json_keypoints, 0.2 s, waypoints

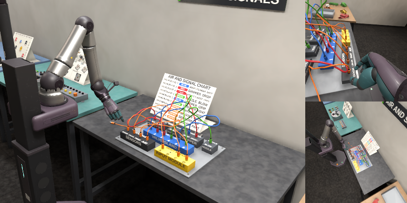R 386 -152 933, 42 -23 -88, -46 -89 1, 13, tips 16 27 124, 15 67 125, 7 44 74, -10 40 66, -22 39 59. Base. Camera -658 -1323 1726, 68 61 -40, 67 -74 2
{"arm": {"points": [336.3, -124.8, 1038.6, 393.9, -137.1, 932.8, 378.4, -166.6, 933.1], "thumb": [15.5, 27.0, 124.2], "index": [14.9, 66.8, 125.3], "middle": [6.6, 43.7, 73.9], "ring": [-9.9, 40.3, 65.9], "little": [-21.6, 39.3, 59.2]}, "base": [0.0, 0.0, 0.000]}

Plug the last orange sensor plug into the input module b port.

{"arm": {"points": [368.6, -104.2, 1046.5, 408.4, -111.3, 932.3, 389.7, -138.9, 932.3], "thumb": [15.1, 27.1, 124.8], "index": [14.8, 66.3, 125.2], "middle": [6.5, 43.8, 74.1], "ring": [-10.0, 40.2, 65.4], "little": [-20.8, 38.6, 59.8]}, "base": [0.0, -0.1, 0.000]}
